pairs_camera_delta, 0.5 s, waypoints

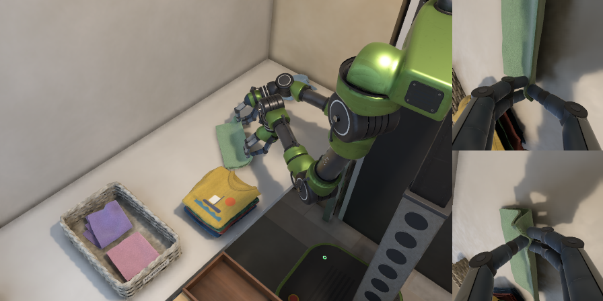R 60 -126 1762, -51 66 55, 84 26 47, 0, tips 0 -7 142, 12 7 144, -12 7 144. L 92 12 1629, -55 65 53, 82 29 50, 0, tips 0 8 142, 12 -7 144, -12 -8 145. Base. Camera 2050, 1 -70 -72

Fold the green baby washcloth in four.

R: position x=+32 y=+14 z=+21 rotation rx=-0.6 ry=-1.5 rz=+2.1 thumb thumb_x=+0 thumb_y=+23 thumb_z=-14 index index_x=+0 index_y=-18 index_z=-10 middle middle_x=+0 middle_y=-18 middle_z=-9 | L: position x=+31 y=+14 z=+21 rotation rx=-0.7 ry=-2.3 rz=+2.2 grip=+1 thumb thumb_x=+0 thumb_y=-23 thumb_z=-14 index index_x=+0 index_y=+19 index_z=-10 middle middle_x=+0 middle_y=+20 middle_z=-10 | base forward=+0 left=+0 turn_left=+0.0
